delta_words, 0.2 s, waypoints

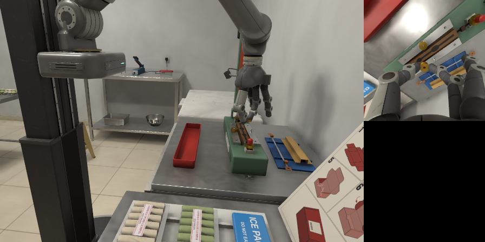R 235 227 753, 4 100 3, 73 -5 68, 18, tips 0 -22 175, 30 97 175, 0 19 178, -30 97 175. Base. Camera 366, 1 32 95, 100 -3 0

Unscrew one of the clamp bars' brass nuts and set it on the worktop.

R left 31 near 26 cw 25 tipleft 1 close 15t500511496i500498501m500483494r500497501 B500500501
